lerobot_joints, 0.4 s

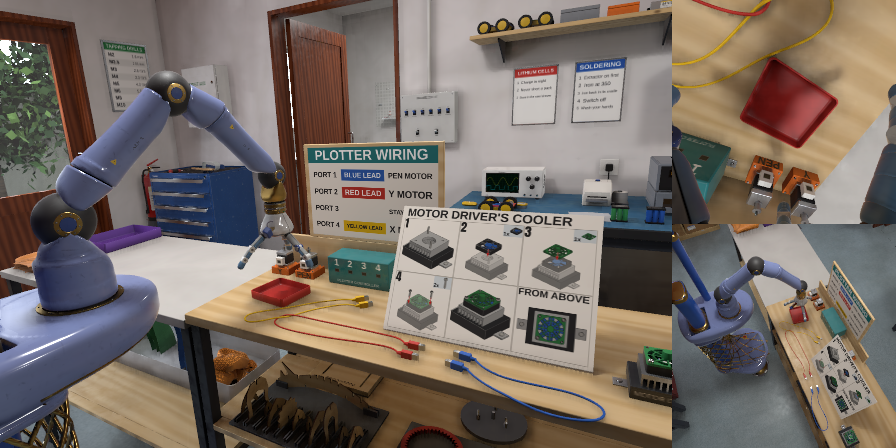R joints 22 39 4 98 -4 43 -99, 521 -160 96, 0 -1 -100, 12 99 -1, 142, tips 0 -109 127, 96 55 128, -96 55 128. Torso joints 579. Base. Camera -377 -893 485, 83 50 -24, 50 -86 -6
{"j1.pos": 21.9, "j2.pos": 39.0, "j3.pos": 4.0, "j4.pos": 97.9, "j5.pos": -4.4, "j6.pos": 43.2, "j7.pos": -98.6, "grip.pos": 100, "thumb_x.pos": 0.0, "thumb_y.pos": -109.0, "thumb_z.pos": 127.1, "index_x.pos": 95.8, "index_y.pos": 55.0, "index_z.pos": 128.4, "middle_x.pos": -95.8, "middle_y.pos": 55.0, "middle_z.pos": 128.5, "t1.pos": 579.2, "forward.pos": 0.0, "left.pos": 0.0, "turn_left.pos": 0.0}

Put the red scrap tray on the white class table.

{"j1.pos": 21.5, "j2.pos": 41.5, "j3.pos": 3.7, "j4.pos": 98.7, "j5.pos": -4.7, "j6.pos": 39.7, "j7.pos": -97.9, "grip.pos": 100, "thumb_x.pos": 0.0, "thumb_y.pos": -109.9, "thumb_z.pos": 126.4, "index_x.pos": 96.0, "index_y.pos": 55.5, "index_z.pos": 128.1, "middle_x.pos": -96.0, "middle_y.pos": 55.5, "middle_z.pos": 128.1, "t1.pos": 579.1, "forward.pos": 0.1, "left.pos": 0.1, "turn_left.pos": 0.0}
